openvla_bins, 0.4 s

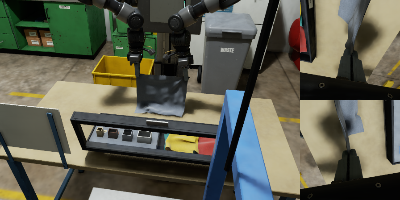R -64 -136 1311, 2 83 55, -16 55 -82, 2. L 184 -113 1278, 20 83 53, 16 -56 82, 2. Base. Camera 884, 0 -80 -60

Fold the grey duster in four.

131 131 156 132 128 128 0 131 132 156 131 128 128 1 128 128 128
